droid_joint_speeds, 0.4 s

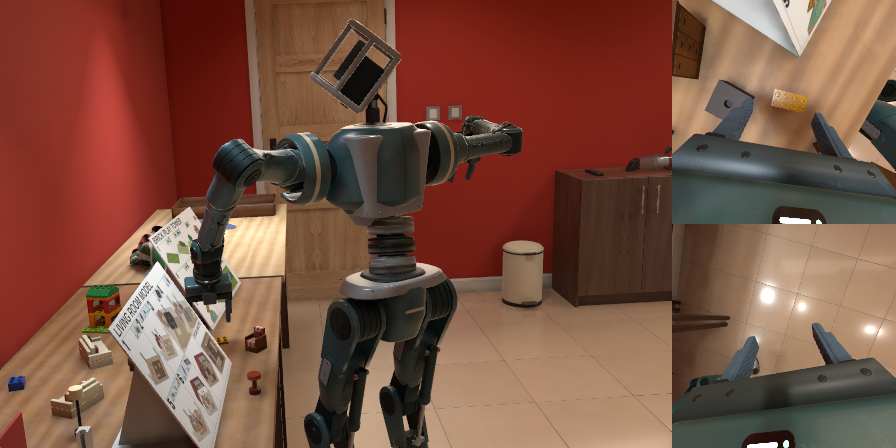R joints 53 92 -48 71 -83 76 -21, 407 -663 276, 35 0 -94, -1 -100 -1, 76. L joints 70 133 -125 130 -107 26 -22, 127 454 74, 31 -9 -95, -31 -95 -1, 82. Torso joints 461. Base. Camera -1413 1050 672, 82 -53 -22, -55 -84 -4

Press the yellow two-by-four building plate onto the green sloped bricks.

[0.00, 0.00, 0.00, 0.00, 0.00, 0.00, 0.00, 0.31, 0.08, -0.07, -0.14, -0.04, -0.17, -0.04, 0.10, 0.26, 0.000, 0.000, 0.000, 0.000]
